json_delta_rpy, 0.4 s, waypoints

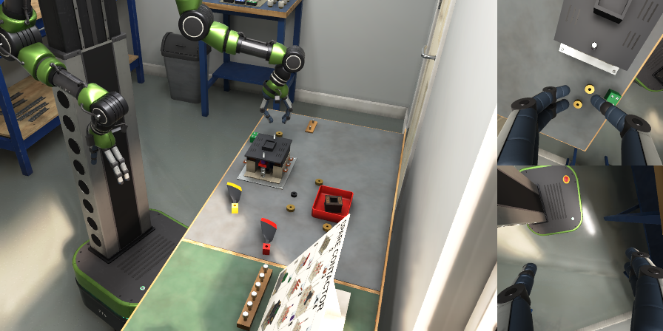R 175 -201 888, 4 -1 -100, 100 -5 4, 126, tips 0 -75 146, 12 74 147, -12 74 147. L 397 386 880, 10 7 -99, -82 -56 -12, 31, tips 0 24 146, 12 -23 147, -12 -23 147. Base. Camera 1189 -874 1732, -48 66 -58, 80 60 2

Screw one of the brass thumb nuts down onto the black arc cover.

{"right": {"position": {"x": 0.1, "y": 0.0, "z": 0.0}, "rotation": {"roll": -0.1, "pitch": 0.0, "yaw": 0.0}, "index": {"index_x": 0.0, "index_y": -0.1, "index_z": 0.0}, "middle": {"middle_x": 0.0, "middle_y": -0.1, "middle_z": 0.0}}, "left": {"position": {"x": -15.5, "y": 37.1, "z": -17.4}, "rotation": {"roll": -2.9, "pitch": 2.6, "yaw": 57.8}, "grip": 0.25, "thumb": {"thumb_x": 0.0, "thumb_y": 0.3, "thumb_z": 0.1}, "index": {"index_x": 0.0, "index_y": -0.4, "index_z": 0.1}, "middle": {"middle_x": 0.0, "middle_y": -0.6, "middle_z": 0.2}}, "base": {"forward": 0.0, "left": 0.1, "turn_left": 0.0}}
